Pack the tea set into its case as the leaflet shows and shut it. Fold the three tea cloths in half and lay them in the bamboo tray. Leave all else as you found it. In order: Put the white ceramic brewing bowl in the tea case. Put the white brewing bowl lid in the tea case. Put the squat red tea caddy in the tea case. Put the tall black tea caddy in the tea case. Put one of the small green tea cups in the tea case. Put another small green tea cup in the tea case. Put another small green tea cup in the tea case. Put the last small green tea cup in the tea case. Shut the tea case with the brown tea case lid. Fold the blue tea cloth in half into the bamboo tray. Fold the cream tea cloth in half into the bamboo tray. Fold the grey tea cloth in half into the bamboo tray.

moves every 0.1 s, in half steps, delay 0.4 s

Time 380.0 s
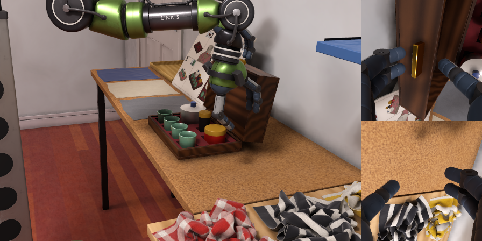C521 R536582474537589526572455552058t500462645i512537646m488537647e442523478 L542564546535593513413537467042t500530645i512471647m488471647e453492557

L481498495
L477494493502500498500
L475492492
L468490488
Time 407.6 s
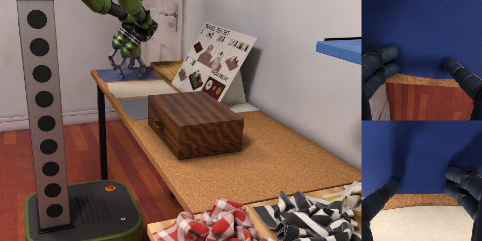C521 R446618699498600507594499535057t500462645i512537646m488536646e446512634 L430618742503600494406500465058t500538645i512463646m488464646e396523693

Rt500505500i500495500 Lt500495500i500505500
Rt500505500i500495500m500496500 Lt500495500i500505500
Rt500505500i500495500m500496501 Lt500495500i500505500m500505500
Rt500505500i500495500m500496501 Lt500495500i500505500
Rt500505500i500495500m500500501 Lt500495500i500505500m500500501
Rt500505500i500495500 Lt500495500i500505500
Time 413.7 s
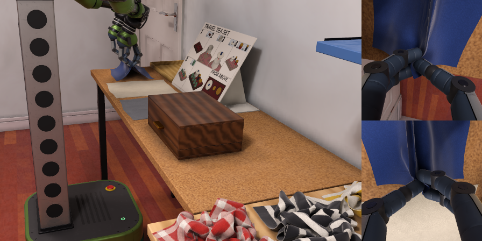C521 R447604700515598514592481534000t500494642i512502647m488509641e440519617 L431604742521598500409519464000t500498643i512492648m488484643e388522681

R529442504504500487500 L527442502504498487500
R535448503504502487500 L533446503504500487500
R539452502504502487500 L539450504504500487500
R545458504504500489500 L545458504504500487500
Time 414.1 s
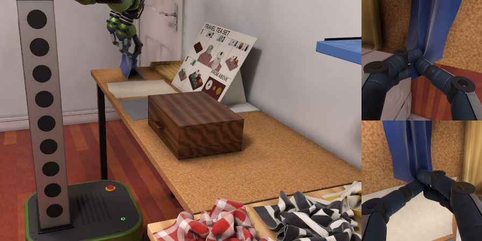C521 R449594700526595518589469533000t500495642i512502647m488509641e439521612 L433594743531595505411531466000t500498643i512492648m488484643e385521675

R551464503504500489500 L549464503504500489500
R555470502503500492500 L555470502503500492500
R557474502503500493500 L557474504503500493500
R557480502503500493500 L559478504501500494500
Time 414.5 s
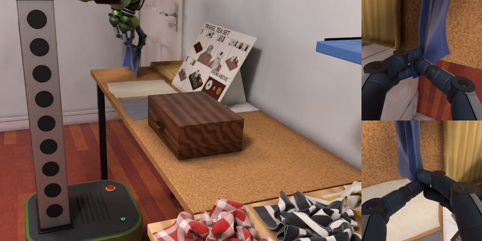C521 R454585701533592520587462531000t500495642i512502647m488509641e439521611 L438585744537592507414537466000t500498643i512492648m488484643e384520675

R557484502501500494500 L557484502501500494500
R549490501501500494500 L548490499
R540492500 L538492500501500496500
R526494498 L524496499
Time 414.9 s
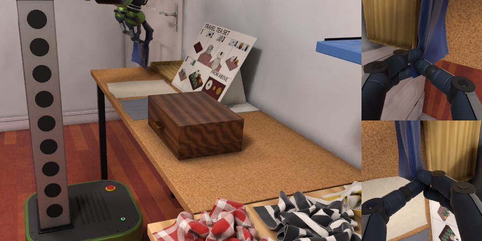C521 R463580702537590522585458531000t500495642i512502647m488509641e440521611 L447580744542590509416542467000t500498643i512492648m488484643e384521678

hold
R504498497
hold
L500498498
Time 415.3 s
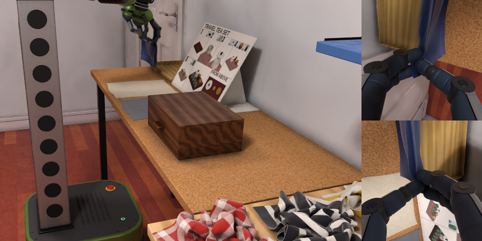C521 R471578703539589522584455531000t500495642i512502647m488509641e442521612 L455578745544589510417544467000t500498643i512492648m488484643e386522682

hold
hold
hold
hold
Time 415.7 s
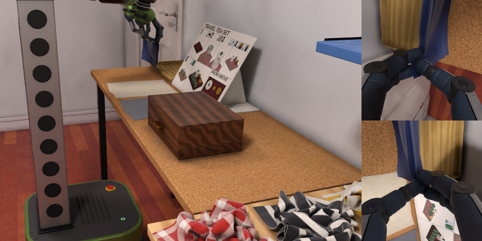C521 R473578703540589522584455530000t500495642i512502647m488509641e442520613 L457578745545589510417545467000t500498643i512492648m488484643e387522683

L498498500
hold
hold
hold
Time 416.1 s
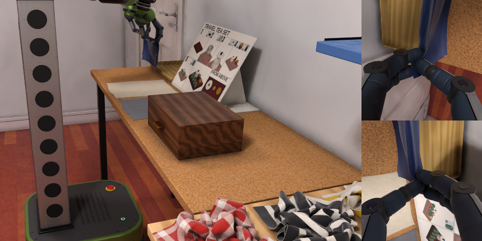C521 R473578703540589522584455530000t500495642i512502647m488509641e442520613 L457578745545589510417545467000t500498643i512492648m488484643e387522683

hold
hold
R512498496502500498500 L510498497502500498500
R523498495 L524498497
